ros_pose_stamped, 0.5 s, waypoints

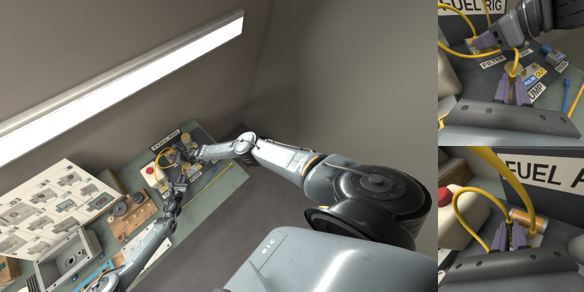R 645 -27 48, 66 47 -58, 58 -82 -1, 13. L 497 -13 46, 63 -64 -45, -71 -70 0, 13. Base. Camera 205 -40 918, 31 -27 -91, -67 -75 0
right_pose: {position: {x: 0.6445, y: -0.0275, z: 0.0483}, orientation: {x: -0.848, y: -0.268, z: -0.434, w: 0.141}}
right_gripper: {position: 0.0128}
left_pose: {position: {x: 0.4969, y: -0.0129, z: 0.0464}, orientation: {x: 0.784, y: -0.328, z: 0.485, w: 0.205}}
left_gripper: {position: 0.0130}
base: {forward: 0.0000, left: 0.0000, turn_left: 0.000}

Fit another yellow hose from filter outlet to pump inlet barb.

right_pose: {position: {x: 0.6445, y: -0.0275, z: 0.0503}, orientation: {x: -0.856, y: -0.268, z: -0.421, w: 0.132}}
right_gripper: {position: 0.0000}
left_pose: {position: {x: 0.4969, y: -0.0129, z: 0.0504}, orientation: {x: 0.792, y: -0.331, z: 0.474, w: 0.198}}
left_gripper: {position: 0.0000}
base: {forward: -0.0002, left: -0.0001, turn_left: 0.000}
